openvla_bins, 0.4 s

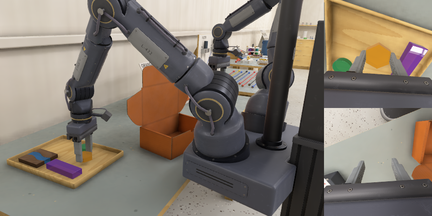R 252 -114 1261, -3 96 29, -67 20 -71, 60. L -262 156 934, -2 96 29, -27 27 -92, 51. Base. Camera 462, 2 -96 -29

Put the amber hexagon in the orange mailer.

128 128 128 128 128 128 138 149 62 109 128 130 129 95 128 128 128
